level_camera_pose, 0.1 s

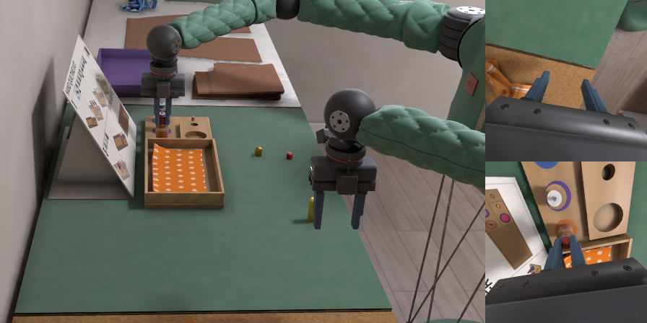R -161 814 1949, 0 100 0, 99 0 10, 15. L 211 710 1269, 0 100 0, 99 0 11, 59. Camera 891, 3 43 90, 100 -6 0
R460703737500600500599500510015 L553677567500600500599500511059

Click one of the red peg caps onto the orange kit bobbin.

R460704737500600500599500510000 L553678567
